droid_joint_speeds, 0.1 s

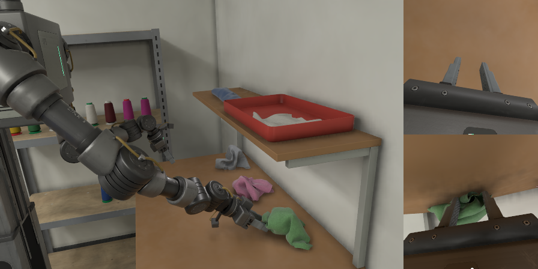R joints 39 13 -74 45 10 -29 -108, 702 -197 20, 79 -1 -62, 3 100 3, 46. L joints -2 -10 14 109 6 -79 -23, 474 294 94, 45 -1 -89, -1 -100 0, 39. Torso joints 943. Base. Camera 358 -959 592, 20 93 -30, 97 -23 -7

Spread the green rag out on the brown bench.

[0.00, 0.00, 0.00, -0.01, 0.00, 0.01, 0.00, 0.58, 0.00, 0.00, -0.01, 0.00, 0.00, 0.00, 0.00, 0.65, 0.000, 0.000, 0.000, 0.00]
